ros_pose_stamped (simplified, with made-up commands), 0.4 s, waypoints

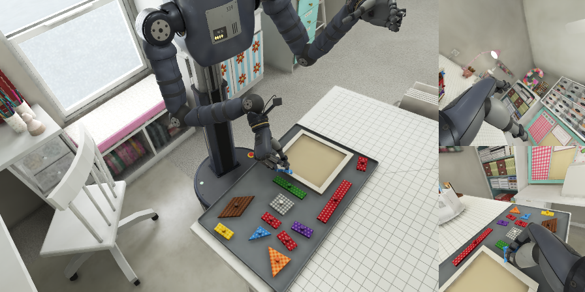R 546 -68 72, 60 37 -71, 52 -85 0, 0, tips 16 39 124, 17 49 125, 6 44 68, -10 41 61, -21 40 55. L 510 222 433, 31 -95 5, -91 -31 -29, 96, tips 15 12 123, 21 -106 124, 4 -106 125, -13 -107 122, -28 -104 102. Camera 957 -444 794, -63 26 -74, 51 85 -14
right_pose: {position: {x: 0.5463, y: -0.0679, z: 0.0722}, orientation: {x: -0.890, y: -0.250, z: -0.366, w: 0.105}}
right_gripper: {position: 0.0000}
right_thumb: {thumb_x: 0.0158, thumb_y: 0.0390, thumb_z: 0.1242}
right_index: {index_x: 0.0172, index_y: 0.0491, index_z: 0.1250}
right_middle: {middle_x: 0.0064, middle_y: 0.0436, middle_z: 0.0680}
right_ring: {ring_x: -0.0097, ring_y: 0.0411, ring_z: 0.0606}
right_little: {little_x: -0.0215, little_y: 0.0401, little_z: 0.0553}
left_pose: {position: {x: 0.5102, y: 0.2220, z: 0.4326}, orientation: {x: 0.492, y: -0.483, z: 0.642, w: 0.335}}
left_gripper: {position: 0.0960}
left_thumb: {thumb_x: 0.0150, thumb_y: 0.0120, thumb_z: 0.1231}
left_index: {index_x: 0.0211, index_y: -0.1056, index_z: 0.1242}
left_middle: {middle_x: 0.0040, middle_y: -0.1062, middle_z: 0.1253}
left_ring: {ring_x: -0.0126, ring_y: -0.1069, ring_z: 0.1215}
left_little: {little_x: -0.0281, little_y: -0.1044, little_z: 0.1022}

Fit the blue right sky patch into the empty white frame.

right_pose: {position: {x: 0.6014, y: -0.0079, z: 0.0622}, orientation: {x: -0.914, y: -0.141, z: -0.377, w: 0.058}}
right_thumb: {thumb_x: 0.0166, thumb_y: 0.0440, thumb_z: 0.1232}
right_index: {index_x: 0.0182, index_y: 0.0441, index_z: 0.1230}
right_middle: {middle_x: 0.0064, middle_y: 0.0436, middle_z: 0.0679}
right_ring: {ring_x: -0.0098, ring_y: 0.0413, ring_z: 0.0610}
right_little: {little_x: -0.0211, little_y: 0.0396, little_z: 0.0557}
left_pose: {position: {x: 0.5102, y: 0.2219, z: 0.4325}, orientation: {x: 0.492, y: -0.484, z: 0.642, w: 0.335}}
